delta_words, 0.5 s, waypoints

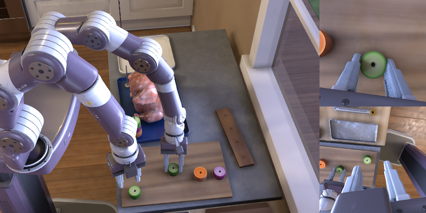R -89 1061 641, 0 100 0, -92 0 -39, 40. L 52 1361 871, -1 93 -38, -100 0 2, 42. Base. Camera 2195, 0 76 65, 100 0 0

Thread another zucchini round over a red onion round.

R right 0 L right 22 up 70 away 34 ccw 3 close 3 B500500500
